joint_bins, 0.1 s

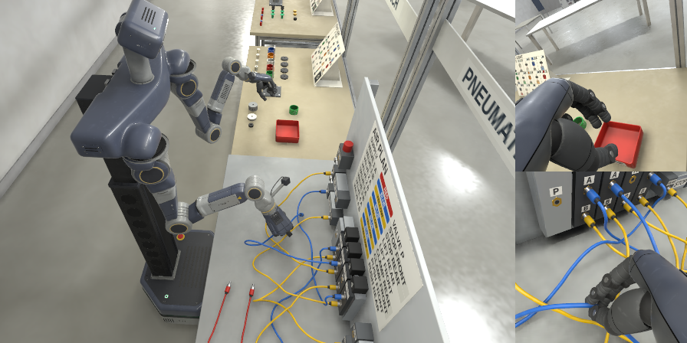R joints -20 11 10 103 -20 -83 70, 505 -168 949, 23 32 -92, 57 -81 -14, 0, tips 15 39 124, 25 47 124, 7 51 126, -10 43 56, -22 42 51. L joints 43 22 8 120 20 -94 -1, 412 453 1102, 32 -8 -94, -78 -60 -21, 27, tips 15 -26 124, 23 -68 125, 6 -68 126, -10 -41 66, -22 -39 60. Torso joints 691. Base. Camera 405 -842 1981, -2 68 -74, 100 5 2

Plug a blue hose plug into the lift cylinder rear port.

127 129 127 138 128 122 123 0 128 128 128 128 128 128 128 128 128 128 128 128 128 128 128 128 128 128 128 128 128 128 72 128 128 128 128 128 128 128 128 128 128 128 128 128 128 128 128 128 128 128
